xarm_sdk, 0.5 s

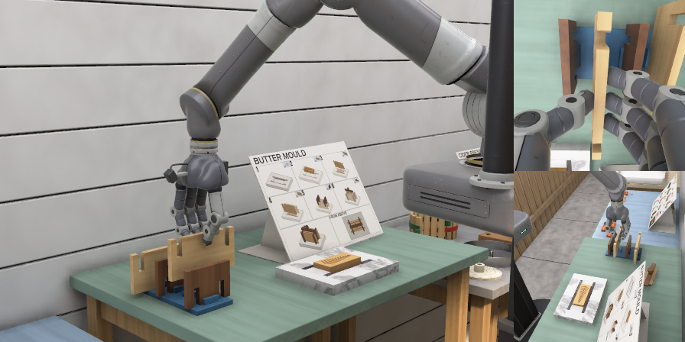R 500 404 148, 3 1 -100, 98 20 3, 6, tips 0 -15 175, 30 13 178, 0 14 177, -30 14 178. Base. Camera -771 1083 533, 83 -53 -17, -54 -84 0
arm.set_servo_cartesian([499.7, 403.5, 147.8, 178.3, -0.5, 101.4])
arm.set_gripper_position(31)
arm.move_thumb(0.0, -15.4, 175.1)
arm.move_index(30.3, 13.4, 177.7)
arm.move_middle(0.0, 13.5, 177.5)
arm.move_ring(-30.3, 13.6, 177.6)
base.move(0.0, 0.0, 0.0)

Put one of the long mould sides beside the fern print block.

arm.set_servo_cartesian([498.5, 275.4, 179.6, 163.5, -5.6, 102.3])
arm.set_gripper_position(0)
arm.move_thumb(0.0, 12.5, 160.1)
arm.move_index(30.3, -2.5, 170.8)
arm.move_middle(0.0, -2.3, 170.6)
arm.move_ring(-30.3, -2.1, 171.0)
base.move(-0.1, 0.0, 0.0)
